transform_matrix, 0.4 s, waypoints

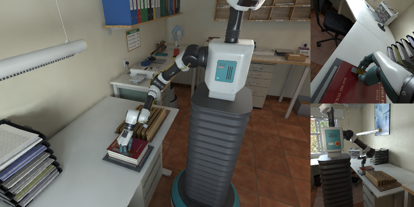R 346 -457 96, 0 1 -100, 99 -10 0, 16, tips 11 31 124, 24 62 125, 6 63 125, -10 42 56, -22 42 51. Base. Camera 940 26 864, -77 -37 -51, -41 91 -4
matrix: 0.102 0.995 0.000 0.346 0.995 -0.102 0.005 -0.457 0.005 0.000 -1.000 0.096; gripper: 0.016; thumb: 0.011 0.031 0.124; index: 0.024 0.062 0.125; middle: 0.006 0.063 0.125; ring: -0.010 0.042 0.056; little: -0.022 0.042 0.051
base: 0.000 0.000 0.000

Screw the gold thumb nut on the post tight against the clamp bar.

matrix: 0.768 0.641 0.002 0.347 0.641 -0.768 0.002 -0.459 0.003 0.000 -1.000 0.096; gripper: 0.001; thumb: 0.021 0.059 0.113; index: 0.021 0.048 0.121; middle: 0.005 0.051 0.120; ring: -0.011 0.043 0.055
base: 0.000 0.000 -0.001
